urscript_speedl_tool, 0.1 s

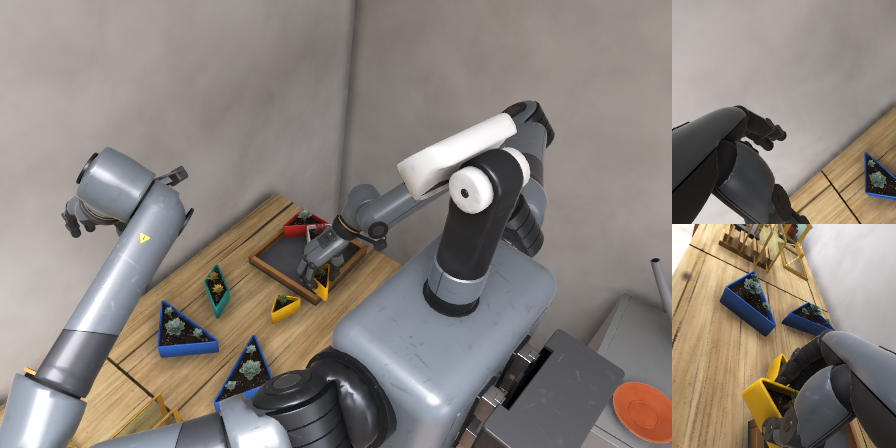R 25 1004 815, 0 100 1, -91 1 -40, 32, tips 17 21 123, 25 67 124, 6 73 125, -13 42 57. L -307 648 588, 0 100 0, 73 -1 -68, 96, tips 17 13 122, 29 -106 123, 6 -107 125, -18 -107 121. Base. Camera 1117, 4 71 70, 100 -6 0

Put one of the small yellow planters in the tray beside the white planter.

speedl(in_tool([-0.102, -0.116, -0.014, 0.00, 0.07, -0.72]), a=5) # right
rq_move(208) # right
set_thumb([0.000, 0.000, 0.000]) # right
set_index([0.000, 0.000, 0.000]) # right
set_middle([0.000, 0.000, 0.000]) # right
set_ring([0.000, 0.000, 0.000]) # right
speedl(in_tool([0.000, 0.000, 0.000, 0.00, 0.00, 0.00]), a=5) # left
rq_move(0) # left
set_thumb([0.000, 0.000, 0.000]) # left
set_index([0.000, 0.000, 0.000]) # left
set_middle([0.000, 0.000, 0.000]) # left
set_ring([0.000, 0.000, 0.000]) # left
set_base([0.000, 0.000, 0.00])
